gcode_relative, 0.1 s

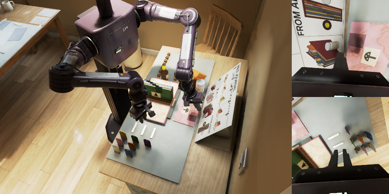R 448 -198 199, 0 0 -100, 0 -100 0, 14. L 586 115 71, 40 14 -91, -85 -30 -42, 0. Base. Camera 961 -565 1185, -48 39 -79, 72 69 -10

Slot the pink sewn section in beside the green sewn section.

T2 G91 G1 X2.5 Y0.7 Z-9.6
